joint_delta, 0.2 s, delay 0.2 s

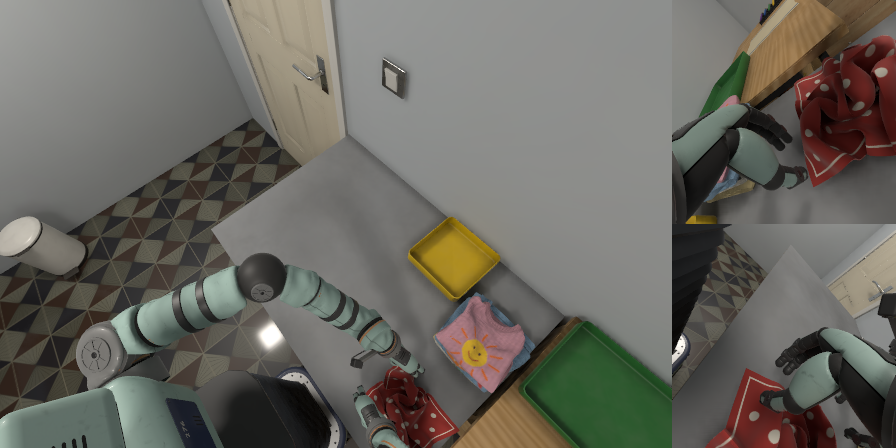R joints 27 53 -35 126 90 -77 0, 355 -133 57, 0 2 -100, 22 97 2, 33, tips 13 16 104, 18 62 105, 3 61 105. L joints 112 10 -129 74 8 6 114, 497 -124 57, 1 -4 -100, -36 93 -4, 32, tips 13 -17 104, 18 -62 105, 3 -62 105. Torso joints 253. Base. Camera 394 -127 983, 22 43 -88, 78 -61 -11

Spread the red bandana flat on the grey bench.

R495494500496494499496499t500500500i500500500m500500500 L494498500495499500498499t500500500i500500500m500500500
